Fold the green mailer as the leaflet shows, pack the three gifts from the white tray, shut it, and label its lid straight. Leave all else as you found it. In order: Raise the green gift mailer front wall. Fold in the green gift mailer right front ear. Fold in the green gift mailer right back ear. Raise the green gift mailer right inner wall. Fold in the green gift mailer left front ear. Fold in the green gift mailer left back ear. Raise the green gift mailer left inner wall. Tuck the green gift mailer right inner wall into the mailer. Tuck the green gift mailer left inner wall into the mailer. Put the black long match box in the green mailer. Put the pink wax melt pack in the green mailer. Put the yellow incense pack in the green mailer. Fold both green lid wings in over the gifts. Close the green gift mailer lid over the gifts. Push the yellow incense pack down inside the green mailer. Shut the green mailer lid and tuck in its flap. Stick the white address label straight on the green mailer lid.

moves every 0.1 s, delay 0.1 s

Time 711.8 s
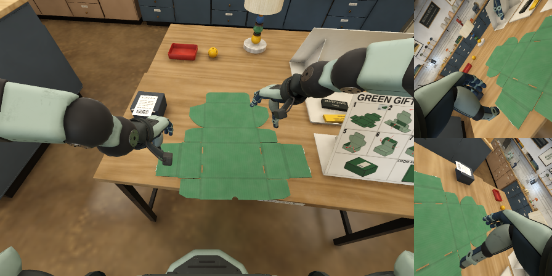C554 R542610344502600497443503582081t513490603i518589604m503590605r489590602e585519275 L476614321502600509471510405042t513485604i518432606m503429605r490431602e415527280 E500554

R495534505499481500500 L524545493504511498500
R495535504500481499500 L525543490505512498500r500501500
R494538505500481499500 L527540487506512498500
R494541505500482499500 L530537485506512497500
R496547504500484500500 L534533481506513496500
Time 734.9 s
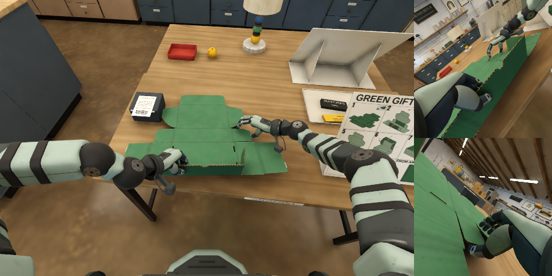C554 R537659367444582512433446552045t511510604i517568606m503568606r489568602e588595293 L485637314532595499466510406000t518464602i520453604m504458605r490462601e394573281 E500554

Rt502499501 L500534496
L499539495
Rt503499501 L499533496
L499521498
R496498498500499500500 L499512503e501511498
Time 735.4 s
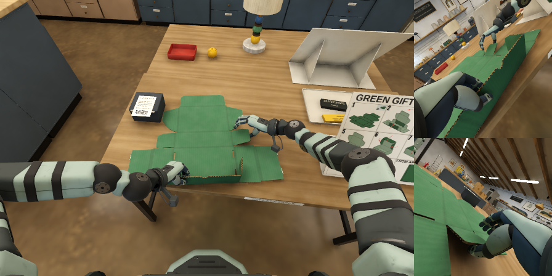C554 R536659367444582512433447552044t511511605i517568606m503568606r489568602e588595294 L485652313532595500466511406000t518464602i520453604m504458605r490462600e393584279 E500554

R493492498501499498500t503498500 L499510508
R488486499502498495500t503499500 L499511509
R483481499503497492500 L499510505
R477480498503496489500t502501500 L498510502499500502500
R473482498503496487500t501502500e491463510
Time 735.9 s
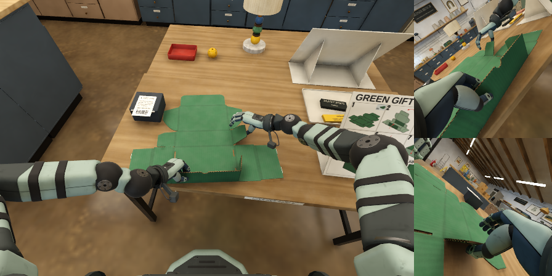C554 R529652367453587513425452547047t514508605i517568606m503568606r489568602e588582298 L485653316533594500466511407000t519463602i520453604m504459604r490462600e393585280 E500554

R469487498504495487500e486468510
R466494498503495487500t500504500
R463503499503495487500
R466513499503495488500t500504500
R472520500502496491500t500504500
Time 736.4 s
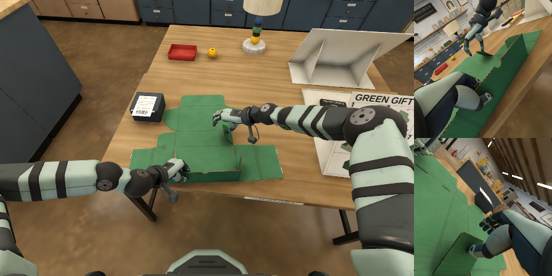C554 R512651366473595515412469536045t513510605i517568606m503568606r489568602e576571304 L485653316533594500466512407000t519463602i520453604m504459604r490462600e394585280 E500554

R480524500500498495500 L499509501
R488520500500500498500
R495510500
R505497500
R517481500
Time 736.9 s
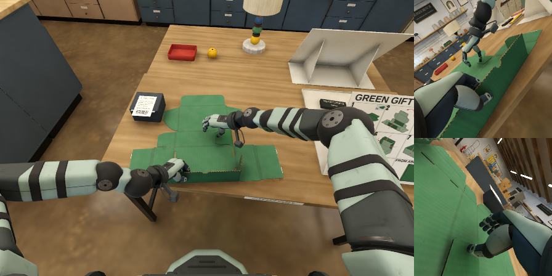C554 R507657366478596515410473535043t513512605i517568606m503568606r489568602e570574305 L485653317533594500466512407000t519463602i520453604m504459604r490462600e394585281 E500554

R528472501
R534476500
R533487500t500498500
R528494501
R522489499499500501500
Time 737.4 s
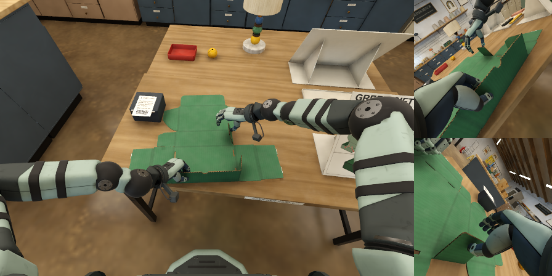C554 R522648366477596516410473535043t513512605i517568606m503568606r489568602e580566302 L485653316533594500466511407000t519463602i520453604m504459604r490462600e394585280 E500554

R517473495497501503500e520483490
R518471486496502505500e527482486
R527487476495502506500
R535501469495502506500 L499504500
R538506467495502506500 L499495499
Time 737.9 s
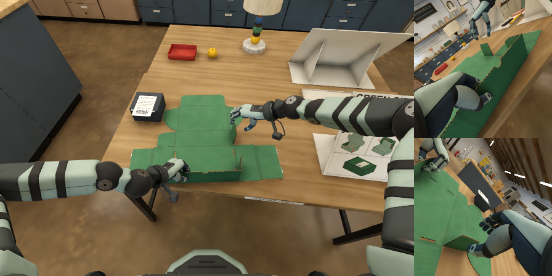C554 R533639358471595511413469539044t513511605i517568606m503568606r489568602e591559296 L485653316533594500466511407000t519463602i520453604m504459604r490462600e394585280 E500554

R537507466495502506500 L499486498
R536507464495501506500 L500478497
R536505463496501505500 L500475495
R537506464496502505500 L500475494
R535511468495502506500 L500481496
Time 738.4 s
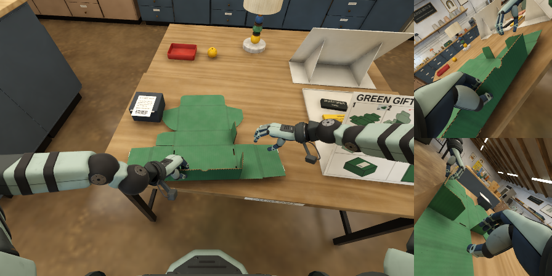C554 R554642337460592504419463545044t513511605i517568606m503568606r489568602e611560278 L484642314531595499466511407000t519463602i520452605m504458605r490462600e393577280 E500554

R532520474495502506500 L500491499
R528532483495502505500
R520541493495502505500
R511536499497501504500
R504519499
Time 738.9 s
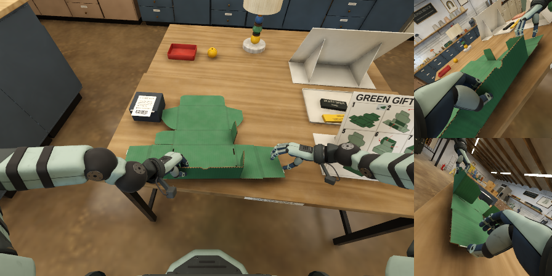C554 R567658330452587498424459551044t513511605i517568606m503568606r489568602e615575275 L484640314531595499466510407000t519463602i520452605m504458605r490462600e393575281 E500554

Lt500473483i497519491m500510494r500501500
Rt499498500
hold
Rt499497500 Lr500499500
R496500500
R481500504t499496500
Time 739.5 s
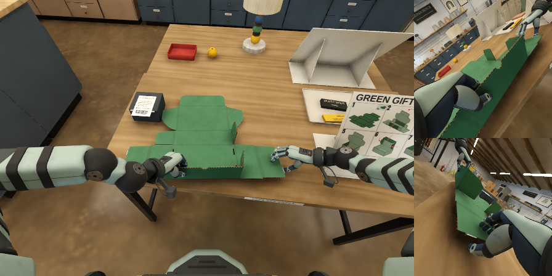C554 R567659330451587498424459551042t513513604i517568606m503568606r489568602e615576276 L485640314531595499466510407000t518463602i516453604m503458605r490462601e393575281 E500554

R467500507 L499502499r500502499
R473501505 L499511498
R485502501 L500521497
Rt502508500i500497499m500498499r500497500 L501527497r501500500e500524496
Rt502516499i500493499m500496499r500494500 L501527497e500523496
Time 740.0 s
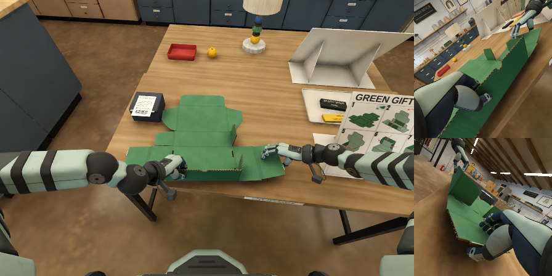C554 R559659333452588498424459551049t511506604i517568606m503568606r489568602e612575280 L484645314531595499466510407000t517463602i516453604m503458605r490462600e393578281 E500554

Rt503522498i500489499m500494499 L500521498
R496498500t502514499i500494500m500497500r500498500 L499514499
R495486500t501507500i500496500m500496500r500498500 L499509504
R492473501t500502500i500498500m500495500e504480496 L500510508
R484464501499500497500t500499501i500499500e504469494 L500509508m501509495r500501499
